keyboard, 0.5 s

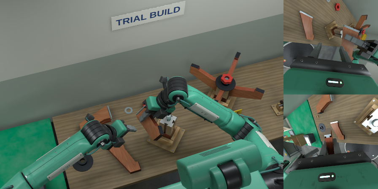R 34 1317 833, -53 85 -6, 81 53 24, 18. L -34 1306 753, 47 77 43, 68 -63 38, 62. Base. Camera 2368, 1 81 58, 100 -2 0

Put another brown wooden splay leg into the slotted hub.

R> d112 f6 w23 i11 q31 l18 x18 L> d8 f118 k4 q9 j24
